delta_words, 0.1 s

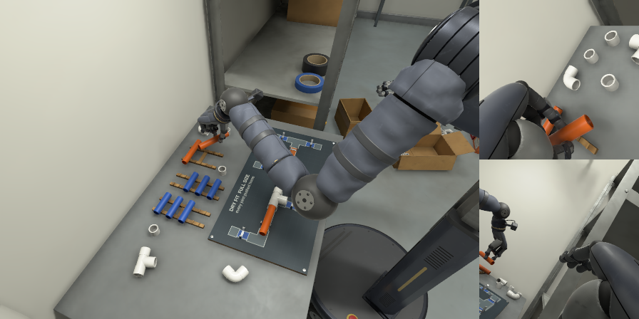R 465 548 736, -86 50 11, -50 -86 6, 96, tips 15 -12 123, 21 106 124, 4 106 125, -13 107 122, -28 104 102. L -81 613 672, -3 100 -3, 64 0 -77, 7, tips 15 -31 124, 16 -60 125, 7 -45 63, -10 -42 56, -22 -41 51. Camera 700, -1 73 68, 100 1 0

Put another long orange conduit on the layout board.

R right 0 tipaway 0t500500500i500500500m500500500r500500500l500500500 L right 29 away 1 tipnear 1 cw 17 close 7t502485495i502515495m500500500r499500499l500500500
